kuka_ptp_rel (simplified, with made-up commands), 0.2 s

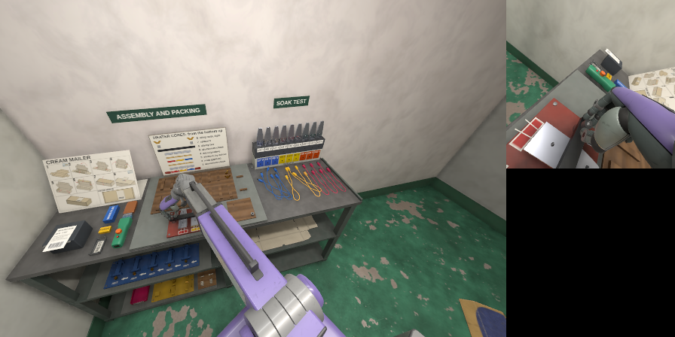R joints 5 85 143 36 -72 -75, 707 57 868, 0 0 -100, 46 89 0, 12, tips 15 34 122, 24 62 122, 6 60 123, -7 29 65, -17 31 57. Torso joints 626. Base. Camera 21 114 1618, 59 -52 -62, -66 -75 0

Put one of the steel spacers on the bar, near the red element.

GRIP(21.0)
SET_thumb({thumb_x -0.1, thumb_y -5.3, thumb_z -0.1})
SET_index({index_x 0.1, index_y 5.2, index_z 0.1})
SET_middle({middle_x 0.0, middle_y 6.4, middle_z 0.2})
SET_ring({ring_x -0.9, ring_y 0.0, ring_z 1.3})
